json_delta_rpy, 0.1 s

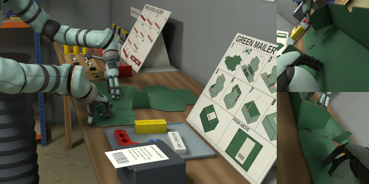R 374 -209 1, 11 9 -99, 74 66 14, 29, tips 14 11 90, 14 68 91, 5 36 62. L 435 46 13, 1 -1 -100, -11 99 -1, 81, tips 13 6 103, 18 -89 104, 3 -90 105. Base. Camera 284 -1376 446, 16 94 -29, 99 -17 0

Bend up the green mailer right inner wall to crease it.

{"right": {"position": {"x": 0.5, "y": 0.0, "z": 1.6}, "rotation": {"roll": 2.3, "pitch": -2.5, "yaw": -0.1}, "grip": 0.35}, "left": {"position": {"x": -0.3, "y": 0.0, "z": 0.2}}}
